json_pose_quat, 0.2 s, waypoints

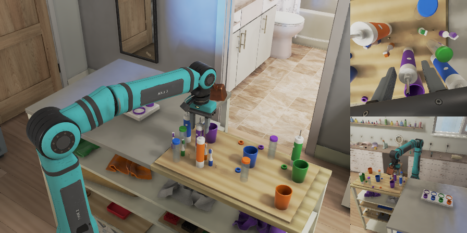R 548 -179 1005, 0 0 -100, 0 100 0, 48. Base. Camera -548 -732 1856, 72 43 -55, 51 -86 -1
{"arm": {"position": [0.548, -0.179, 1.005], "rotation": [0.001, 0.000, -1.000, 0.000], "gripper": 0.048}, "base": [0.000, 0.000, 0.000]}

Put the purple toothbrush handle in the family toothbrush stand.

{"arm": {"position": [0.547, -0.179, 1.001], "rotation": [0.000, 0.000, -1.000, 0.001]}}
